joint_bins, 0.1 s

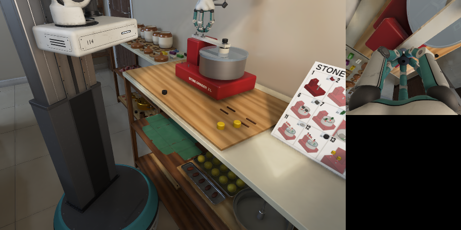R joints -68 44 75 0 60 -168, 304 600 1126, 0 -1 -100, -57 -82 0, 22, tips 0 -19 146, 18 -6 146, 11 16 146, -11 15 147, -17 -6 146. Torso joints 854. Base. Camera 755 -560 1347, -41 75 -53, 88 48 0

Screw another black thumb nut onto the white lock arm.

128 129 128 128 127 128 11 128 128 128 128 128 128 128 128 128 128 128 128 128 128 128 128 128 128 128
